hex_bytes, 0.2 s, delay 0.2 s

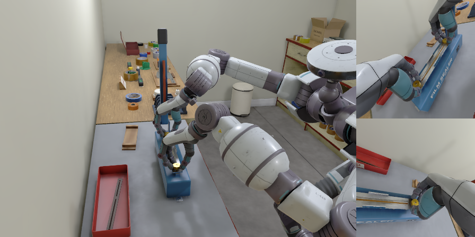R -27 599 1072, 1 100 1, -97 1 23, 20, tips 22 40 152, 34 80 155, 9 81 154. L 14 600 844, 0 100 1, 94 0 -35, 19, tips 23 -39 153, 35 -80 155, 9 -77 153. Base. Camera 708, 1 45 89, 100 -3 0

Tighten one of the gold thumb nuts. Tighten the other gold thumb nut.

7FB8008038127FB3F1DC97FF8188038027D38008007B67F77FC8008067FA80D406D6C8007D88037F67C88038008238018007FF803
